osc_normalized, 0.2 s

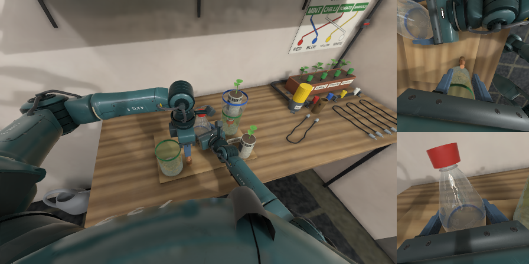R 582 133 801, 71 66 -26, 68 -73 1, 85. L 403 139 891, 0 0 -100, -90 -43 0, 45. Base. Head 14 48. Camera 105 20 1325, 65 17 -75, 25 -97 0

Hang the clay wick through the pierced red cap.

[0.000, 0.000, 0.000, 0.000, 0.000, 0.000, -0.50, 0.007, -0.009, -0.057, 0.000, 0.000, 0.000, 0.45, 0.000, 0.000, 0.000, 0.000, 0.000]
